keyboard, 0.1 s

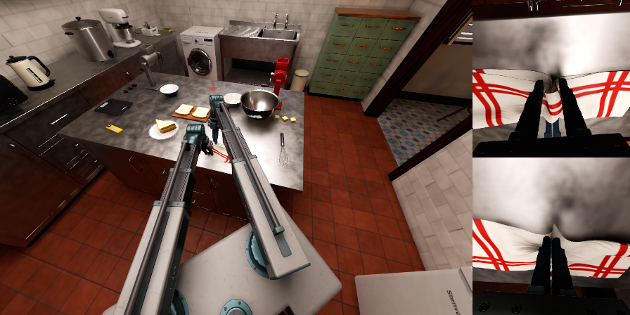R -128 681 667, -10 95 -31, 95 0 -31, 2. L -155 683 579, 7 95 29, -97 0 23, 24. Camera 698, 0 78 63, 100 0 0

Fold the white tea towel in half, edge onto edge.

R> z2 L> x8
